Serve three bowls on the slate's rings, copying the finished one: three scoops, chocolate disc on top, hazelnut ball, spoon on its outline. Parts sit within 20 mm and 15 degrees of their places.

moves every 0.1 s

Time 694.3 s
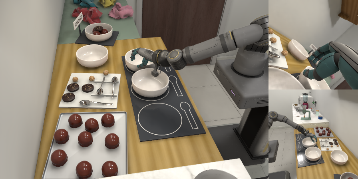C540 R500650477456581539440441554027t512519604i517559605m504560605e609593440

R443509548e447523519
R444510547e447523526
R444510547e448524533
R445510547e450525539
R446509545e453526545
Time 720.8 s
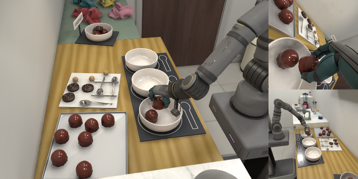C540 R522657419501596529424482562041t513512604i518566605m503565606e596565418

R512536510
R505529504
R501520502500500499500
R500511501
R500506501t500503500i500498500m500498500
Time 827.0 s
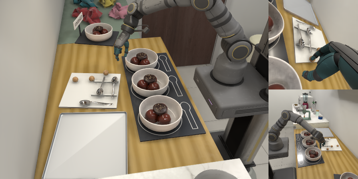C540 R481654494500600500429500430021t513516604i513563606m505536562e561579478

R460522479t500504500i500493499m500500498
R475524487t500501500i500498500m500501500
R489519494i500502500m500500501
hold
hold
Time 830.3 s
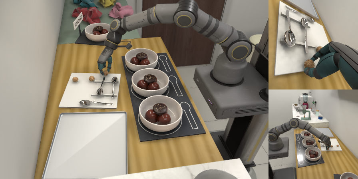C540 R465669487500600499429500430010t513524604i512557605m505536557e548595479

R500492500m500501499
R502484500
R511477496500496500500e509485493
R522474492500491500500
R534475487500485500500
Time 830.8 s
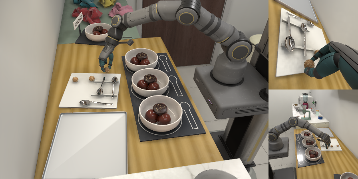C540 R467663486500600500431500427010t513524604i512557605m505537556e551591478

R543477484500481500500
R550481482500478499500
R553483480500477499500
R554485480500477499500
R554486479500476499500
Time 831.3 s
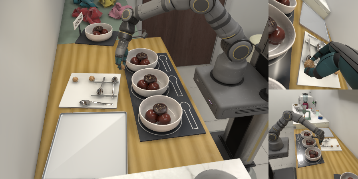C540 R487655478500600500455500411010t513524604i512557605m505537556e562578475

R554487479500476499500
R554488480500476499500
R555489480500477499500
R555491479499477499500
R555497479499477499500
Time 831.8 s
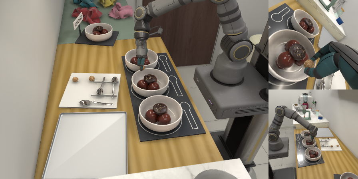C540 R509650470500600500486500401010t513524604i512557605m505537556e576569474

R553505480500477500500
R546518483500480500500
R537530486500483499500
R523537491
R512538496
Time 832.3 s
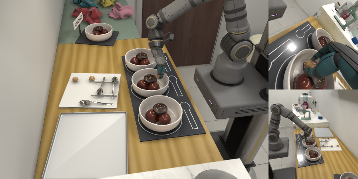C540 R527658463500600500513500401010t513524604i512557605m505537556e582566474

R505532499500498500500
R501524500
R500515500
Rt500503499
R500503500t500501500i500499500
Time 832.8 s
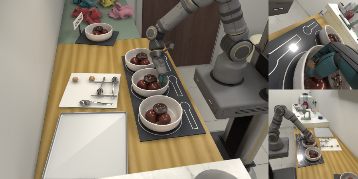C540 R528668462500600500515500401010t513524604i512557605m505537556e577569473

Rt500499500i500501500
Rt500499500i500502500
R499500501t500498500i500502500
hold
Rt500497500m500500501
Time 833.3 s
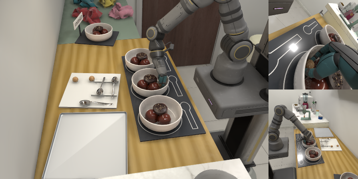C540 R528668462500600500514500401013t512522604i512559605m505537556e577569473

Rm500499504
R500500500
Rm500500504
Rm500500502
Rm500500502
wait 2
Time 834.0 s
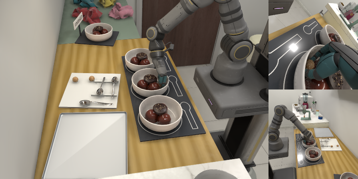C540 R528668462500600500514500401015t512520604i512559605m505536561e577569473

R500491500
R499482500
R496468501
R491460502500502500500
R481460504498508501500
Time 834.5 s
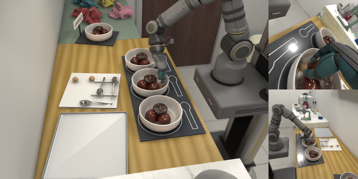C540 R527660462500600500514500401015t512520604i512559605m505536562e581567474

R469465505497515502500t500497500i500503500
R458476507496520502500
R451486507496522503500e483507497
R448496507496523504500m500500501
R448502507496523504500
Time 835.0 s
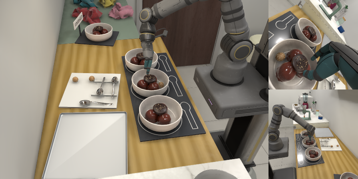C540 R511650465496600496488495401019t512517604i512562605m505536562e579568474

R448505508496523505500
R447507508496523505500
R447508507497524505500
R447509507497524505500
R448509507498524506500
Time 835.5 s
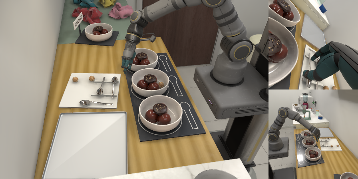C540 R489653468488599493457489410019t512517604i512562605m505536563e569573474

R448509507498523506500
R448509507499523506500
R448509507499523506500
R447509507499524506500
R447508506500524506500
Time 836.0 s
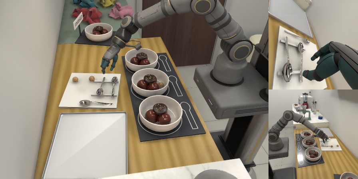C540 R467656471479598497432483429019t512517604i512562605m505536563e560580473

R448508506500524506500
R448508506501523507500e479526489
R448509506501523507500e478529487
R450509506501522506500
R457507505501519505500
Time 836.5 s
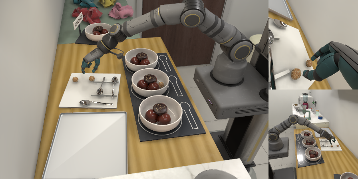C540 R446659474472596505414477455019t512517604i512562605m505536563e551591469

R467505504501515504500
R479503501501510503500
R489501501501505502500
hold
R499500500
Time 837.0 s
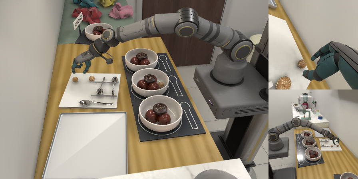C540 R437661475470595510409475467019t512517604i512562605m505536563e547599466

hold
hold
hold
R494504499
R488509498
R485515498
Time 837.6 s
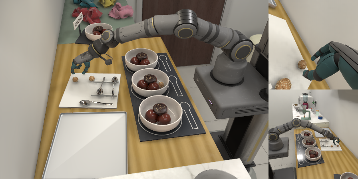C540 R435662475470595510409474467019t512517604i512562605m505536563e546601466

R485519498500500501500
R490518499
R494515500t500503500i500498500
R498509500t500505500i500495500
R499505500
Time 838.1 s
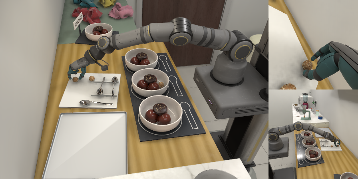C540 R431669474469594510409474467017t512519604i512561605m505536563e542609468

Rt500504500i500495500
Rt500504500i500495500
Ri500495500
Rt501500500i500499500
Rt501504499i501495499m500500498
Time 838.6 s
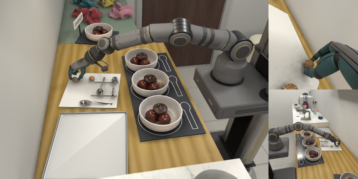C540 R431669474469594510409474467011t513522605i512557606m506536563e542609468

Rm500500497
Rt500506499i501494499
Rm500500497
Rm500500497
hold
R500500500
